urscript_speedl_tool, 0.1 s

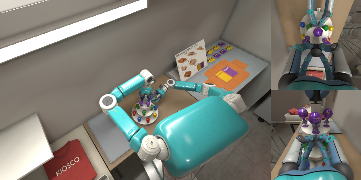R 95 997 682, -79 17 -59, -33 70 64, 11, tips 0 -12 123, 13 0 123, 0 13 123, -12 0 123. L 45 897 644, -1 100 0, 100 1 -3, 25, tips 0 20 122, 19 0 123, 0 -19 123, -20 0 123. Base. Camera 1163, -3 79 62, 100 3 0

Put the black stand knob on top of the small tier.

speedl(in_tool([0.000, 0.000, 0.000, 0.00, 0.00, 0.00]), a=5) # right
rq_move(229) # right
set_thumb([0.000, 0.000, 0.000]) # right
set_index([0.000, 0.000, 0.000]) # right
set_middle([0.000, 0.000, 0.000]) # right
set_ring([0.000, 0.000, 0.000]) # right
speedl(in_tool([0.000, 0.000, 0.000, -0.01, 0.01, 1.22]), a=5) # left
rq_move(233) # left
set_thumb([0.000, 0.000, 0.000]) # left
set_index([0.000, 0.000, 0.000]) # left
set_middle([0.000, 0.000, 0.000]) # left
set_ring([0.000, 0.000, 0.000]) # left
set_base([0.000, 0.000, 0.00])
